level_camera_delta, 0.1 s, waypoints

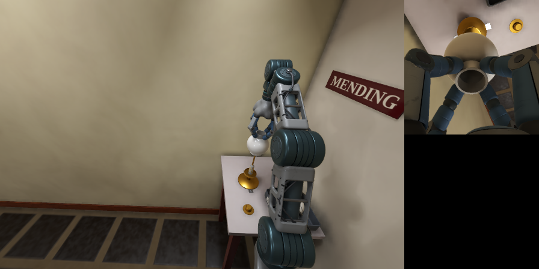R 261 363 546, 0 100 0, -92 0 -38, 37, tips 0 -28 156, 28 0 156, 0 28 157, -28 0 156. Base. Camera 691, 0 56 83, 100 0 0

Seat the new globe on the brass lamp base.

R500502500500500501485t500515493i476500488m500476488r524500488 B500500500
